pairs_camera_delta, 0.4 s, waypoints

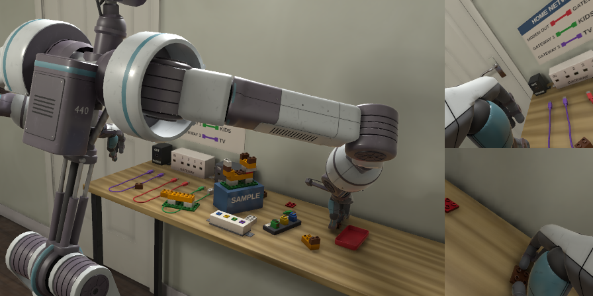R 405 277 1707, -5 95 31, 55 -23 80, 13, tips 24 34 133, 26 80 135, 9 54 84. L -415 20 1897, 0 80 60, -17 59 -79, 30, tips 21 -33 153, 30 -83 155, 6 -83 155. Base. Camera 1547, 5 -95 -31

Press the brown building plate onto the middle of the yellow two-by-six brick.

R: position x=-11 y=-19 z=-15 rotation rx=+0.0 ry=-0.4 rz=-0.2 grip=-13 thumb thumb_x=+0 thumb_y=+3 thumb_z=-1 index index_x=+1 index_y=-4 index_z=-2 middle middle_x=+0 middle_y=+1 middle_z=-3 | L: position x=+0 y=+0 z=+0 thumb thumb_x=+0 thumb_y=+0 thumb_z=+0 index index_x=+0 index_y=+0 index_z=+0 middle middle_x=+0 middle_y=+0 middle_z=+0 | base forward=+0 left=+0 turn_left=+0.0
